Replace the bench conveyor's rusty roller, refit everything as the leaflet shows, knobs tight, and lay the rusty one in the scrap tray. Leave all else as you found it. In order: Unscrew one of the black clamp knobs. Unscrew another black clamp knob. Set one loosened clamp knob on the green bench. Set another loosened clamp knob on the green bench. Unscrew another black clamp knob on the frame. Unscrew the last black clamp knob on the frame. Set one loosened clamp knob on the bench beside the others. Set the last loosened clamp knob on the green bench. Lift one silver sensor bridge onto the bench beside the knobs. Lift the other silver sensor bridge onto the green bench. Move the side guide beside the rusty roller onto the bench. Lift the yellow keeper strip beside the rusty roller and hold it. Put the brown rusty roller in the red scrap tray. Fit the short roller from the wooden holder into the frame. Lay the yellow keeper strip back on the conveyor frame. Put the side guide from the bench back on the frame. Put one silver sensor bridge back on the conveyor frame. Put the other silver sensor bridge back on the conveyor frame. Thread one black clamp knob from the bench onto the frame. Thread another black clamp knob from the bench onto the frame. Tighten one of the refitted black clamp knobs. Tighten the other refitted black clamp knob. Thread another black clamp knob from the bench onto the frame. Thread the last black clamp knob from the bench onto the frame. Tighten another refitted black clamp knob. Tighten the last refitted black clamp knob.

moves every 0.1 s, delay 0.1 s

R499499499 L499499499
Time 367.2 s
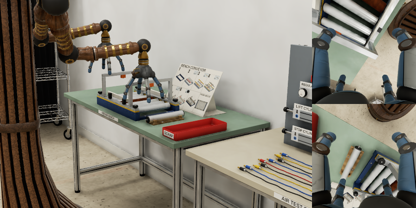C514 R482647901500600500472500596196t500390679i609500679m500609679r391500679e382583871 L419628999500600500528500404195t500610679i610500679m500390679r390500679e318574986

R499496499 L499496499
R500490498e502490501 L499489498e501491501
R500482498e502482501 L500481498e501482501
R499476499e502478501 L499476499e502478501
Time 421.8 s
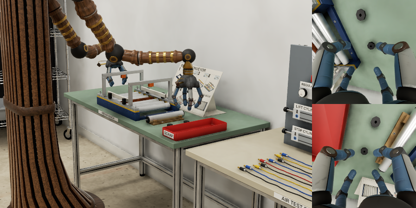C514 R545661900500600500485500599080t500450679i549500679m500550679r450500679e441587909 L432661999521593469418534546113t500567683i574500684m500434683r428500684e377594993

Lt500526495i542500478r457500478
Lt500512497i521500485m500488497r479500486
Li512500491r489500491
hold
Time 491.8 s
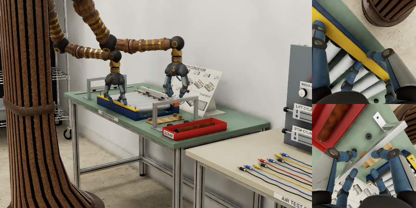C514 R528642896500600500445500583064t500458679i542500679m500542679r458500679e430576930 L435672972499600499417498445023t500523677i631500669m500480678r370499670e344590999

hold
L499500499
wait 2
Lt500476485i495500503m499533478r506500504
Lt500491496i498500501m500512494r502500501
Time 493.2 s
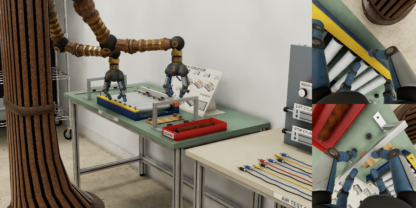C514 R529642896500600500445500583064t500458679i542500679m500542679r458500679e430576930 L435663973500600500415500447045t500534678i636500666m500469678r370499670e343588999

L495446512500507501500t500503500i507500494e505481522
L493449522500510501500i505500496e501478526
L490463537500513501500r495500496e491473531
L488478551500516501500r496500496
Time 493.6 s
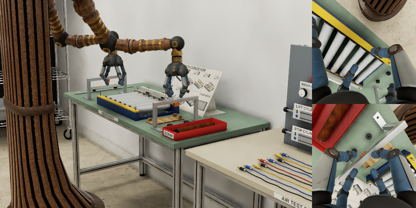C514 R529643896500600500445500583064t500458679i542500679m500542679r458500679e430576930 L431640983500600500408500461060t500540678i646500658m500460678r356500660e341577999

L488490558500518500500r498500498
L488497559500518500500
L487499559500517501500
L488499559501517501500e479468521
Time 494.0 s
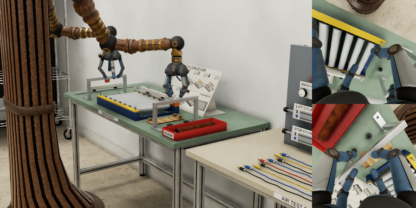C514 R528642896500600500445500583064t500458679i542500679m500542679r458500679e430576930 L427638999500600499401500485060t500540679i646500658m500460678r355500658e332567999

L488498558501517500500e480468519
L488498558500517500500e481471516
L488499559500517500500e484474513
L488499559501517500500e487475512
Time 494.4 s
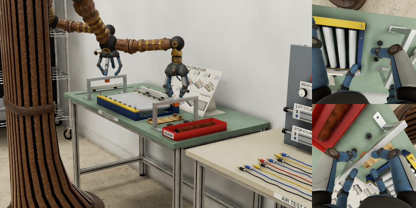C514 R528642896500600500445500583064t500458679i542500679m500542679r458500679e430576930 L421638999500600499401500516060t500540679i646500658m500460678r354500658e320550999

L488498558501517500500e490477510
L488498557500518500500e492479508
L488498558500517500500e495481507
L488498558501517499500e498483507
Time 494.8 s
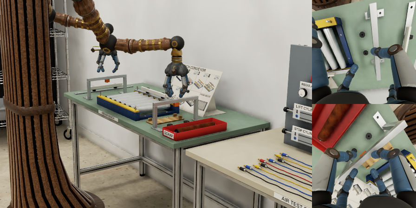C514 R528642896500600500445500583064t500458679i542500679m500542679r458500679e430576930 L416637999499600499409500542060t500540679i646500658m500460678r354500658e315540999

L488498558501517499500e501485506
L488498558501517500500e505488505
L488498558501518500500e510490505
L488499557501518500500e512492504
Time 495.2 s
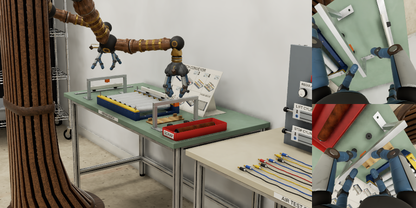C514 R528642896500600500445500583064t500458679i542500679m500542679r458500679e430576930 L411637999500600499424501565060t500540679i646500658m500460678r354500658e316534999

L488500558502517500500e516495503
L488506555502516500500e521501502
L491523541501512500500e526512498
L495540524501508500500e528523493
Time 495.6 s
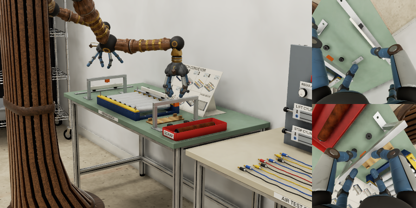C514 R528642896500600500445500583064t500458679i542500679m500542679r458500679e430576930 L406642999500600498442501581060t500540679i646500658m500460678r354500658e324535999

L497546510e525526490
L499544501e522525489
L500537497e521522490
L500530496502500500500e518518491
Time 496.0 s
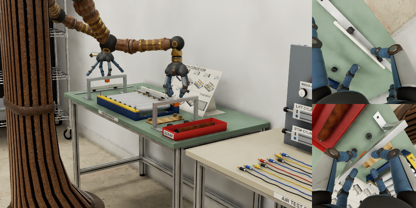C514 R528642896500600500445500583064t500458679i542500679m500542679r458500679e430576930 L405661999500600499445501583060t500540679i646500658m500460678r354500658e334545999

L499522496e515514493
L500515497e513510494
L499507498
hold
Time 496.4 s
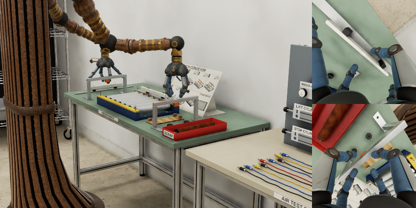C514 R528642896500600500445500583064t500458679i542500679m500542679r458500679e430576930 L405669999500600500445500583060t500540679i646500658m500460678r354500658e337549999

hold
hold
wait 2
L501498497
hold
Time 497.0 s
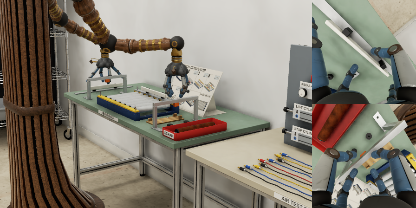C514 R528642896500600500445500583064t500458679i542500679m500542679r458500679e430576930 L405669999500600500445500583060t500540679i646500658m500460678r354500658e337549999

hold
hold
L499504499t500496500m500504500
L499510499
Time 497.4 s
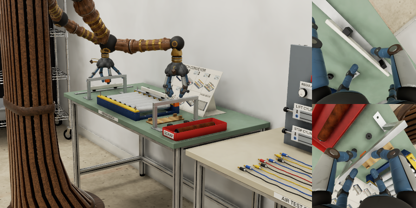C514 R528642896500600500445500583064t500458679i542500679m500542679r458500679e430576930 L405669999500600500445500583060t500540679i646500658m500460678r354500658e337549999

L499511499t500496500m500504500
L499509500t500496500m500504500
L499508499t500496500m500504500
L499507498t500496500m500504500
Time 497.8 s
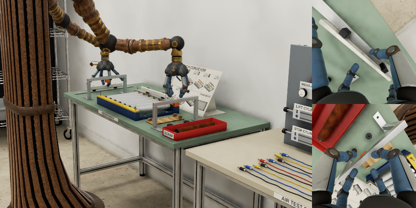C514 R528642896500600500445500583064t500458679i542500679m500542679r458500679e430576930 L405675999500600500445500583049t500534679i646500658m500465679r354500658e340552999

L499504498t500496500m500504500
L499502499t500496500m500504500
Lt500496500m500504500
L500499498t500496500m500504500
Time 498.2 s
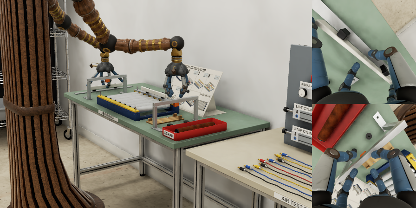C514 R528642896500600500445500583064t500458679i542500679m500542679r458500679e430576930 L405677999500600500445500583038t500528679i646500658m500470679r354500658e343554999

Lt500496500m500505500
Lt500496500m500505500
Lt500496500m500505500
Lt500496500m500505500
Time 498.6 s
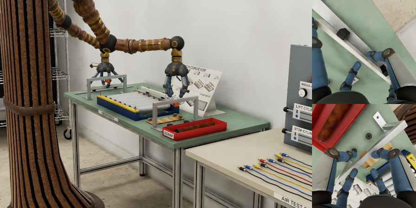C514 R528642896500600500445500583064t500458679i542500679m500542679r458500679e430576930 L405677999500600500445500583030t500524679i646500658m500475679r354500658e343554999

Rt500499501i502500500m500501501r498500501 Lt500496500m500505500
Rt500488504i519500505m500511504r481500505 Lt500496500m500505500
Rt500466506i555500503m500534506r445500503 Lt500496500m500505500
Rt500449503i585500489m500554502r415500488 Lt500496500m500505500
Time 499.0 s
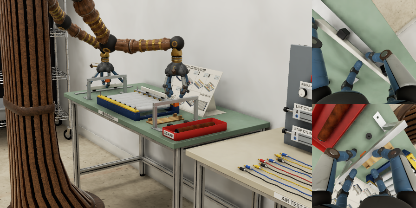C514 R528642896500600500445500583077t500451681i552500682m500548681r448500682e430576930 L405677999500600500445500583019t500519679i646500658m500480679r354500658e343554999

Rt500449497i577500480m500555496r424500480 Lt500496500m500505500
Rt500467495i546500481m500538494r454500481 Lt500496500m500506499
Rt500480495i518500489m500518495r481500488 Lt500501500m500506500
Ri512500491r487500490 Lt500501500m500506500
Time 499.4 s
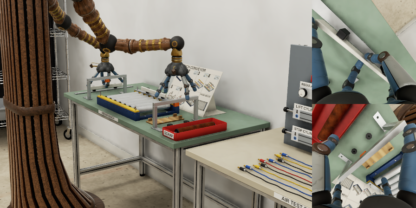C514 R528642896500600500445500583195t500393680i636500666m500608680r364500665e430576930 L405677999500600500445500583010t500516679i646500658m500486679r354500658e343554999

Ri510500492r490500492 Lt500497498m500503498
Rt500501500 Lt500494497i497500503m500506495r505500504
Rt500508500m500496500 L499496498t500481490i495500504m500523483r507500506
Rt500514500m500491500 L499487498t500472481i493500506m500538469r508500506
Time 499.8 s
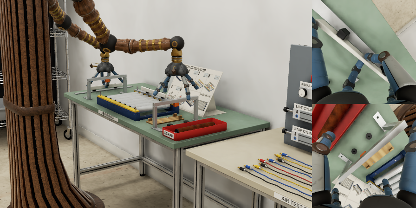C514 R528642896500600500445500583196t500390679i645500658m500609679r355500658e430576930 L405677999500600500445500583008t500515679i645500659m500488679r356500659e343554999

Rt500512500m500488500 L499476498t500468477i492500506m500542463r508500506
Rt500509500m500488500 L500463499i492500506r508500506e486480510
Rt500506500m500488500 L500452498r508500506e484475513
Rt500505500m500488500 L500446499i492500506e483473512
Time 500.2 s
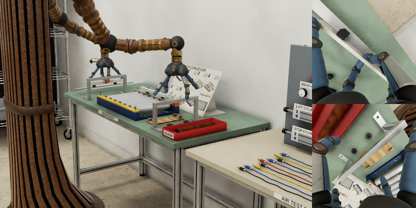C514 R528642896500600500445500583171t500405679i646500658m500595679r354500658e430576930 L405666999500600501445499583005t500513678i641500661m500489678r359500662e336549999

Rt500505500m500488500 L500444498e484473511
Rt500506500m500488500 L501444495499499500500e485472510
Rt500507500m500488500 L503448487499497500500e486475508
Rt500508500m500488500 L506463471499492500500e487484504
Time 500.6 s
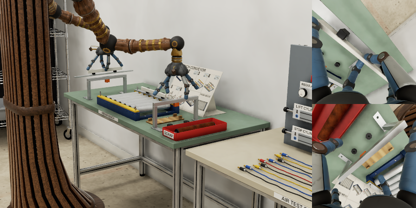C514 R528642896500600500445500583146t500413679i646500658m500579679r354500658e430576930 L406640999500600501443499582005t500513678i641500661m500489678r359500662e322533999

Rt500508500m500488500 L510478456499487500500e489493501
Rt500508500m500488500 L513490447499485500500e493501499
Rt500508500m500488500 L513496446499485500500e496506498
Rt500509500m500488500 L513498446499485500500e499509497
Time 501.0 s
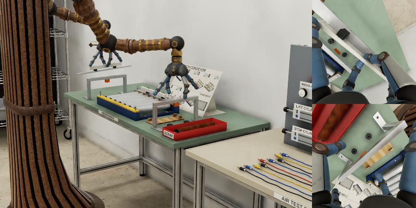C514 R528642896500600500445500583122t500423679i646500658m500565679r354500658e430576930 L411635999500600501426499568005t500513678i641500661m500489678r359500662e316532999

Rt500508500m500488500 L512498446499485500500t500469477m500541465e502509497
Rt500510500m500488500 L512498446499485500500e505510497
Rt500512500m500488500 L512498446499485500500e507512497
Rt500512500m500494500 L513498445499485500500e509513497
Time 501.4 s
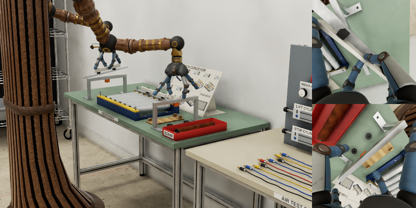C514 R528642896500600500445500583100t500433679i646500658m500552679r354500658e430576930 L415635999500600501414500550005t500513678i641500661m500489678r359500662e315535999

Rt500512500m500495500 L513498445499484500500e512516496
Rt500513500m500496500 L512498447499484500500e513517495
Rt500513500 L512498447499485501500e515518494
Rt500505499m500492498r501500501 L512498446499485501500e518518494
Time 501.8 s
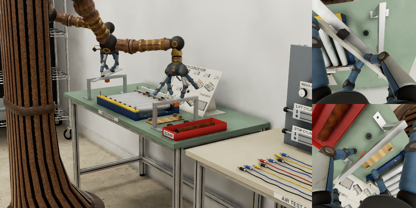C514 R528642896500600500445500583077t500449679i646500658m500545679r354500658e430576930 L421635999500600500404500527005t500513678i641500661m500489678r359500662e318542999

Rt500514495i497500503m500478492r506500505 L512498445500485500500
Rt500504499i500500499m500496499r499500500 L512498446500485500500
Rt500501501m500506502 L512498446499485500500
L512498447499485500500e525522488
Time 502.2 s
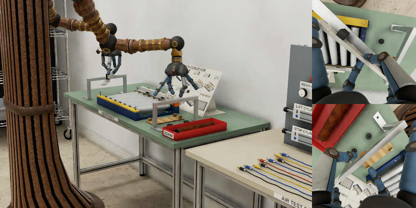C514 R528642896500600500445500583054t500460677i644500660m500533676r357500660e430576930 L426635999500600500400500503005t500513678i641500661m500489678r359500662e325551999

L512498447500485500500e528522487
Ri501500500 L512498446500485500500e529524484
L512498446499485500500t500469476m500540466e529525481
L512498446499485500500e530525479
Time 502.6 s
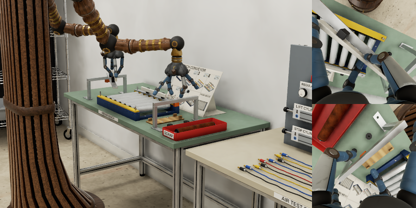C514 R528642896500600500445500583067t500457679i647500657m500543679r354500657e430576930 L432635999500600500402500479005t500513678i641500661m500489678r359500662e336562999

L512499446500485500500e531525476
L512501446500485500500e531525473
L512505449500485500500e529524472
L511515460500488500500e521521474
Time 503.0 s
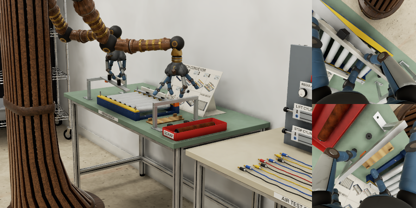C514 R528642896500600500445500583067t500457679i646500658m500543679r354500657e430576930 L437636980500600500410500456005t500513678i641500661m500489678r359500662e349573999

L509524471499491500500e513518478
L507527483499494499500e506513484
L504525492500497499500
L501519497
